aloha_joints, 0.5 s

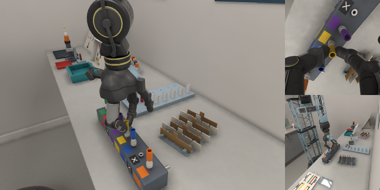R joints 28 67 4 115 2 -3 -65, 532 -201 114, 5 4 -100, 81 59 6, 7, tips 0 -17 175, 30 95 176, 0 13 177, -30 95 176. Torso joints 858. Base. Camera 405 -584 434, 37 78 -50, 90 -44 -2
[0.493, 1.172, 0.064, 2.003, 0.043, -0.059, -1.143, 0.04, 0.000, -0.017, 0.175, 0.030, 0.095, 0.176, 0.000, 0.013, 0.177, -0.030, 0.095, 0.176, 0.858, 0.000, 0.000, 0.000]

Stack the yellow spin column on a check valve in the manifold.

[0.492, 1.176, 0.063, 2.000, 0.044, -0.059, -1.142, 0.06, 0.000, -0.018, 0.175, 0.030, 0.094, 0.176, 0.000, 0.015, 0.177, -0.030, 0.095, 0.176, 0.858, 0.000, 0.000, 0.000]
